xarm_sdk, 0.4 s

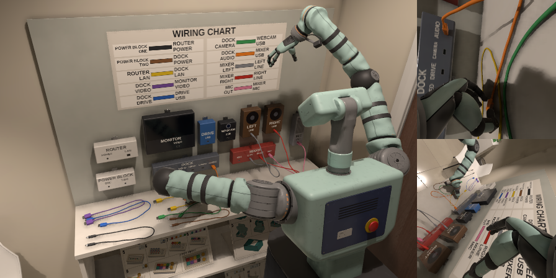R 534 -81 606, 44 -29 -85, 27 94 -19, 81, tips 13 -10 103, 18 89 104, 3 90 105. L 556 330 3, 22 49 -85, -93 36 -3, 10, tips 14 -23 90, 15 -55 91, 5 -36 62. Base. Camera -510 614 921, 82 -30 -48, -34 -94 1
right.set_servo_cartesian([534.4, -80.7, 605.8, -167.6, 29.8, 170.2])
right.set_gripper_position(850)
right.move_thumb(12.6, -10.4, 103.3)
right.move_index(17.8, 89.0, 104.3)
right.move_middle(3.4, 89.6, 105.3)
left.set_servo_cartesian([556.1, 329.9, 3.1, -178.0, 32.1, -110.2])
left.set_gripper_position(103)
left.move_thumb(14.4, -23.5, 90.2)
left.move_index(14.7, -55.4, 91.0)
left.move_middle(5.2, -36.4, 62.4)
base.move(0.0, 0.0, 0.0)

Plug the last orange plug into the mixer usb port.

right.set_servo_cartesian([534.4, -80.8, 605.8, -167.6, 29.8, 170.2])
right.move_thumb(12.6, -10.3, 103.3)
left.set_servo_cartesian([556.3, 330.2, -1.5, -178.1, 32.1, -110.3])
left.set_gripper_position(83)
left.move_thumb(14.8, -25.7, 90.8)
left.move_index(14.7, -53.3, 92.2)
left.move_middle(4.9, -36.4, 62.7)
